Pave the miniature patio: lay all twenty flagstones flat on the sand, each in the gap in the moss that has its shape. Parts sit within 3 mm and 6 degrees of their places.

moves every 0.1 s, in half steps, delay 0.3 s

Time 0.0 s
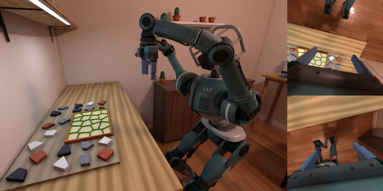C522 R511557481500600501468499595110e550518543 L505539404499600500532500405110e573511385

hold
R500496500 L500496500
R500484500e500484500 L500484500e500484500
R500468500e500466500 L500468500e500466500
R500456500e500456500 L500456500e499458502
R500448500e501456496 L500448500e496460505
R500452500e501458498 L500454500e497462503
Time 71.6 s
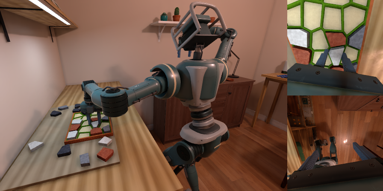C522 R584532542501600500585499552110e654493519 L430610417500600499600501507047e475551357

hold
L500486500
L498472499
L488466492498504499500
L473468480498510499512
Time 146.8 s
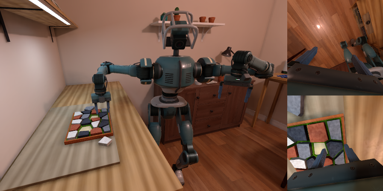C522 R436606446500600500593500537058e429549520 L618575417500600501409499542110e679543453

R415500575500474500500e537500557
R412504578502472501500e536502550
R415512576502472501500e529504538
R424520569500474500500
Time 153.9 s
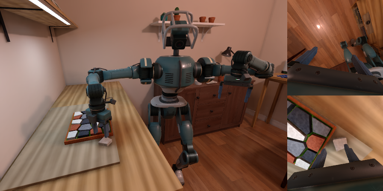C522 R451606385500600501589501455057e428551458 L618575417500600501409499542110e679543453

R500504500
hold
hold
hold
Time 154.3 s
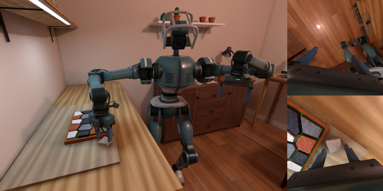C522 R454609383500600500590500456057e429552454 L618575417500600501409499542110e679543453

hold
R499508502
R497516501502500501500e500498500
R497518501e501496498
R500512500500500500492
R502508501
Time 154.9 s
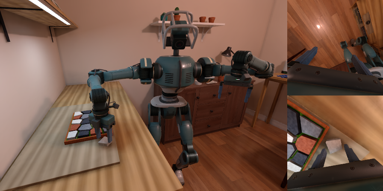C522 R454610383500600500590500456057e429552454 L618575417500600501409499542110e679543453

hold
R500500500500500500492
hold
hold
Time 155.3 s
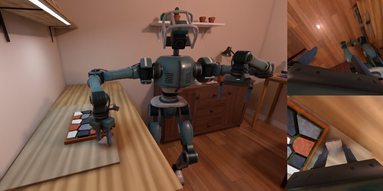C522 R454613383500600501590500456049e430552454 L618575417500600501409499542110e679543453

R500496500
R500484500500500500492
R499468502500498500500
R495458509500490500500
R489456520500478500500
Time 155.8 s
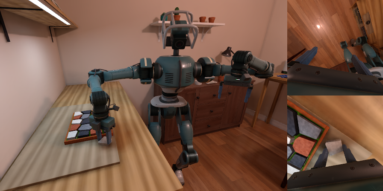C522 R453612383500600501590501456047e430552454 L618575417500600501409499542110e679543453

R480464540500458500500
R472476556500440500500
R467490567500430500500
R463498570501424498500
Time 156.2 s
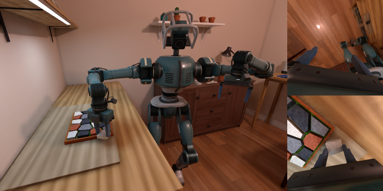C522 R452604386500600500595500468047e428550456 L618575417500600501409499542110e679543453

R463500570503422499500
R463500570502420501500
R465500571500420500500
R465500571500422500500e495500576
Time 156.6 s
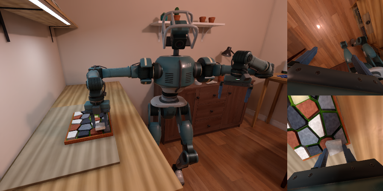C522 R444601401500600500598500521047e424549471 L618575417500600501409499542110e679543453

R463500570500422500500e499502576
R463500570502422501500e504502575
R463500572502422501500e508502577
R465500571502422501500e515502575
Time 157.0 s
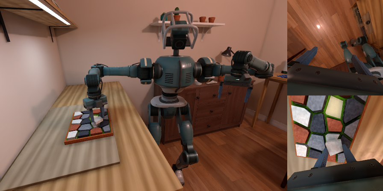C522 R438601415500600500574500567047e422549488 L618575417500600501409499542110e679543453

R467500567500424500500e515502568
R469500561500430500500e518502563
R476506545500448500500
R486512527502470501500
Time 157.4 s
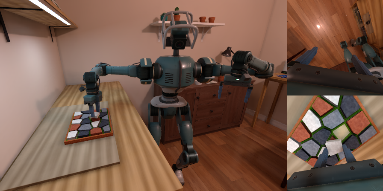C522 R430602430499600500524500597047e424549505 L618575417500600501409499542110e679543453

R494512513502486501500
R499508504
hold
hold
